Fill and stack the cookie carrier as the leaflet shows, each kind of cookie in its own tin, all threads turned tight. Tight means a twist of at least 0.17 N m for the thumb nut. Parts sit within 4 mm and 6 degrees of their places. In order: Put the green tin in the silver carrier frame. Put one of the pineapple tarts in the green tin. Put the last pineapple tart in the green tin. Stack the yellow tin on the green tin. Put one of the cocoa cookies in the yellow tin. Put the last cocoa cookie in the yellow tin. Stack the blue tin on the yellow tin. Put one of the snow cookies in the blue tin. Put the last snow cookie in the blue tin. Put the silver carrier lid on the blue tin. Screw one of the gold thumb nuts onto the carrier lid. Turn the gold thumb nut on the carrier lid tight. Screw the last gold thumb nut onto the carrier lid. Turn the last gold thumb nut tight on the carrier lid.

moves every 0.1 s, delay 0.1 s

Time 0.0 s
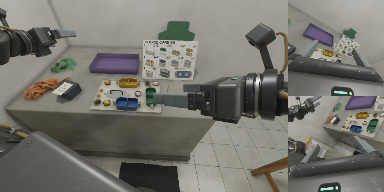C547 R518547296430549552570535562110e629512261 L425546369527530592591462485110e369494262

hold
R500497500 L500497500
R500490500e500491500 L500490500e500490500
R500482500e500482500 L500482500e500482500
R500476499e500477499 L500476499e501477499
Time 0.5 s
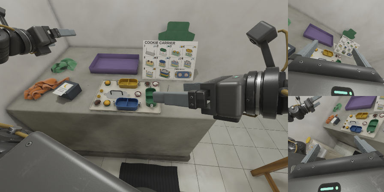C547 R518546296430549552570535562110e629513260 L424545369527530592591462485110e370495262

R500475499e500477498 L500476499e502476498
R500477500e500478499 L500478500e501478500
R501485500e500483502 L501484500e497484503
Le496493503
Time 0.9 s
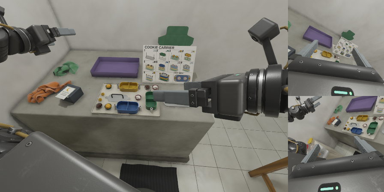C547 R518545296430549552570535562110e629512260 L424545369527530592591462486110e370494261

hold
hold
R500499500
hold
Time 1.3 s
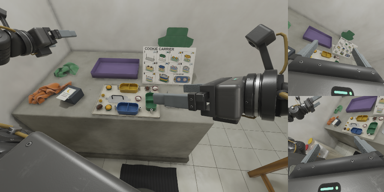C547 R518547296430549552570535562110e629512260 L425546369527530592591462485110e369494262

hold
B501500496
B505500488
B509500477
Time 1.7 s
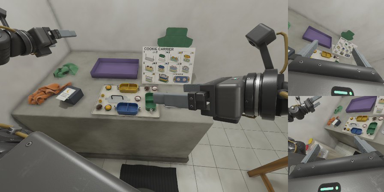C547 R518547296430549552570535562110e629512261 L425546369527530592591462485110e369494262

Re500495496 B513500467
B517499457
Re501494495 L503500502 B521499448
B524499441
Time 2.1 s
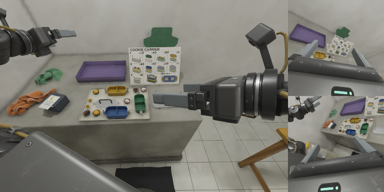C547 R518547296430549552570535562110e628510262 L425546369527530592591462485110e368494258

R502500500 L502500501 B526498435
Re500495496 B529498429
L502499500 B531498425
B531498424
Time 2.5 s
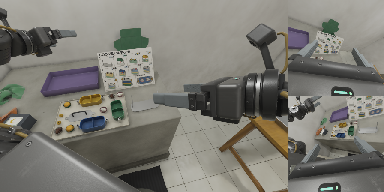C547 R519547296430549552571535562110e628509260 L425546369527530592591462485110e368494258

B531498422
B531498423
B530498425
B529498428
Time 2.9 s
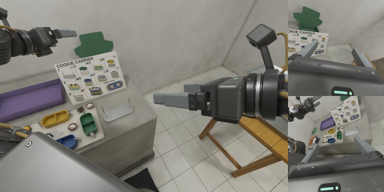C547 R519547296430549552570535562110e627508260 L425546369527530592591462486110e367494257

B527498433
B524498441
B521499448
B518499458
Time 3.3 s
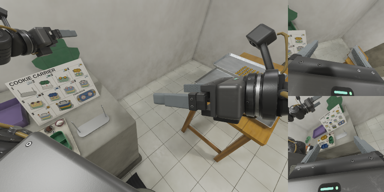C547 R518547296430549552570535562110e627508259 L425546369527530592591462486110e368494259

Re499505504 L498499497 B514499466
B510499475
L498500498 B505499486
R498499499e499508507 L497500498
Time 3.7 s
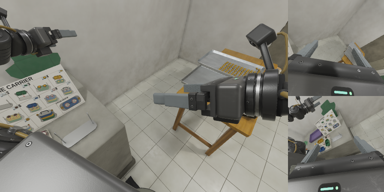C547 R518547296430549552570535562110e628510259 L425546369527530592591462486110e369494261

hold
L498499498
hold
hold
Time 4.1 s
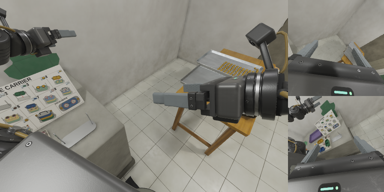C547 R518547296430549552570535562110e629512261 L425546369527530592591462485110e370494262

B500500500
B501500503
B502500510
B504500520
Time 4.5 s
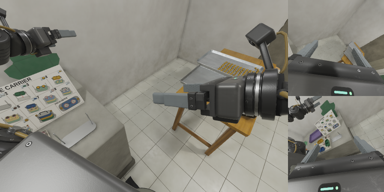C547 R518547296430549552570535562110e629512260 L424546369527530592591462485110e369494262

L499500500 B506500529
R499500501 B508500538
L499500501 B510500545
L499500500 B512501552
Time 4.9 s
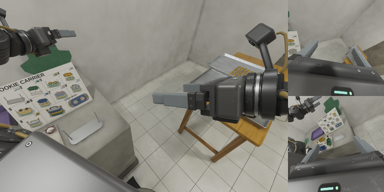C547 R518547296430549552570535562110e629512258 L424546369527530592591462486110e370494264

B513501559
L499500499 B514501565
R499500500 B515501569
L499500500 B517501574
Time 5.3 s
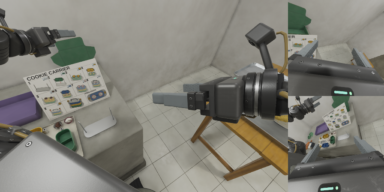C547 R518547296430549552570535562110e629512257 L424546368527530592591462486110e370494264

B518501578
R500500501 B518501582
B518502582
L499500499 B518502584
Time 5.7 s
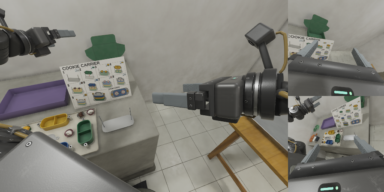C547 R518547296430549552570535562110e629511256 L424546368527530592591462485110e370495264

B518502582
B518502578
B517502577
B516501574
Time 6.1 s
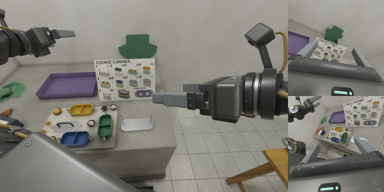C547 R518547296430549552570535562110e629512256 L424546368527530592591462485110e370495264

B515501567
B515501563
B514501559
B512501552
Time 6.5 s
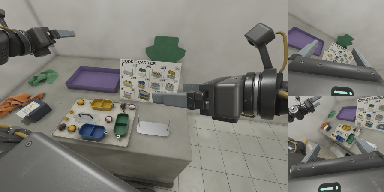C547 R518547296430549552570535562110e629512257 L424546368527530592591462485110e370495263

L501500500 B510501544
B508501536
L501499499 B506501527
L501499499 B504501519
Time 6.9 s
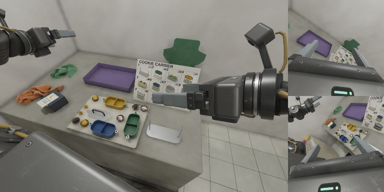C547 R518547296430549552570535562110e629512259 L424546368527530592591462485110e369495262

R501500499 B502501510
R502500499 L502500500
hold
hold
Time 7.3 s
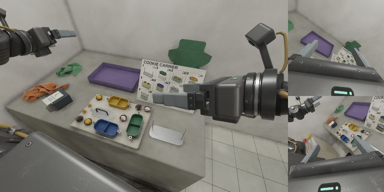C547 R518547296430549552570535562110e629512261 L425546369527530592591462485110e369495262

hold
hold
R500487500 L508511498500506503460 B500500500
R503474499 L518522495500512505460
R516473497500501498500 L526533492500517507460
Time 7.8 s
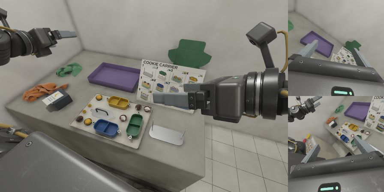C547 R518545296430549552570535562110e629511260 L426548368529530591592464483110e368496263

R531482495500502495500 L530540490500520509460
R545494493500503494500 L535543488500523511460
R553507492500504494500 L537543488500523511467
R556513492500504494500e531517455 L536543488500523511500
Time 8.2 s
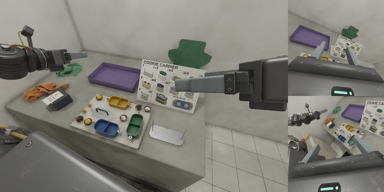C547 R530537294434553554574531560110e637508247 L438563365549535580587475457059e361512272

R555514492500504493500e528516452 L534544488500523510500
R553513492500503492500e523513449 L532545488500523510500
R552513492500503492500e520515449 L531545488500523510500
R552513492500504493500e517518453 L530544488500523511500
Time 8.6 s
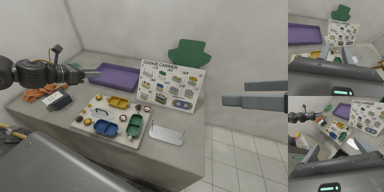C547 R553543291443558557580523556110e648515227 L452582360567544560571487431040e358525285

R555514491500504493500e514522455 L532545487499523511500
R556514491499504493500e511522458 L532544487499523511500
R555514492499504493500e507520461 L531545487500523511500
R553513492500504492500 L530544488500523511500
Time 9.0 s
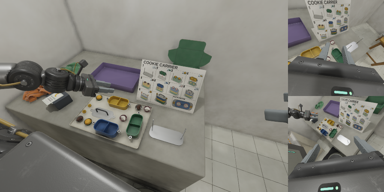C547 R575548287452564560584515551110e655524208 L465601354575555536545496411040e361542300

R553513492500504492500 L529544487500523511500
R554513492500504493500 L529544487500523511500
R554515492500504493500 L529545487500523511500
R547523493500504493500 L529544488500523511500
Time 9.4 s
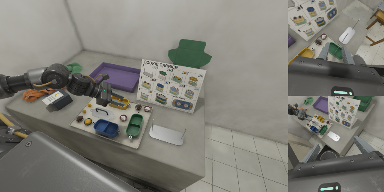C547 R598554284462568563588506547110e657532193 L478619349574566511513501401040e371567314

R538530495499503495500 L527543488500522511500
R521534497499502497500 L523537490500519510500
R507531499 L517529492500514508500
R500519499 L509516495500508504500
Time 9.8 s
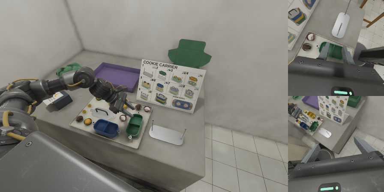C547 R613565281469571564590501544110e656539184 L489637344564576489482501402040e389583327

R499506499
hold
hold
hold
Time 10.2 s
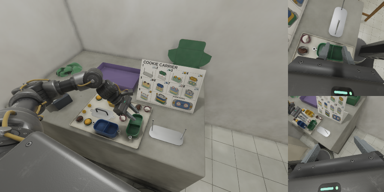C547 R613570281469571564590500543110e656541183 L492641343560579485475500403040e394585330

L500508501500500500486
L499517502
L498525502
L498529502500499500500
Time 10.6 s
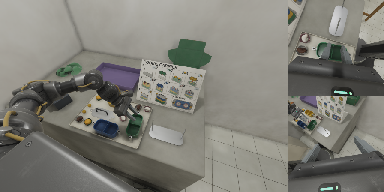C547 R613570281469571564590500543110e656541183 L491644344560579484475500403026e394587329

L498532501
L498532502
L498531502
L499529501
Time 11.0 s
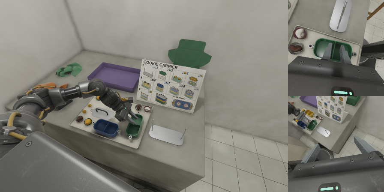C547 R613570281469571564590500543110e656541183 L491657344560579485475500403026e396592327

L499527500
L499523500
L500513500
hold
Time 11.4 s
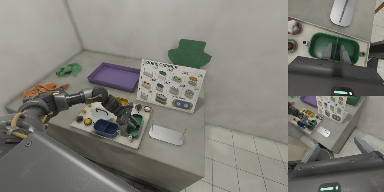C547 R613570281469571564590500543110e656541183 L490668345560579485475500403026e398597325

L500500500
L500500500500500501474
hold
L500499500500500500500
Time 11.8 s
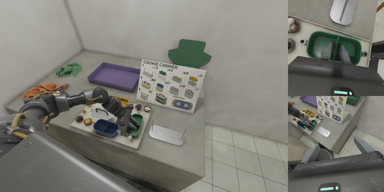C547 R613570281469571564590500543110e656541183 L490670345559579485475500403026e398598325

hold
hold
hold
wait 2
L500487500
